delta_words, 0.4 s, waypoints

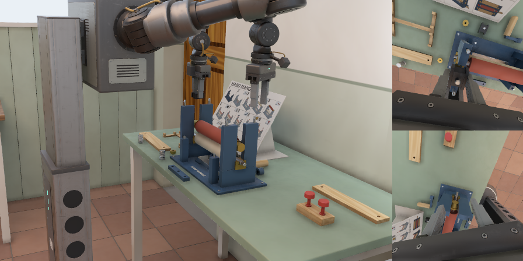R 203 265 1300, 0 100 1, -58 1 -81, 54. L 15 315 1666, 0 100 0, 49 0 -87, 33. Base. Camera 582, 1 27 96, 100 -3 0

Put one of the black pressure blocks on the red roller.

R up 1 away 1 L down 10 near 8 cw 3 close 12 B500500500
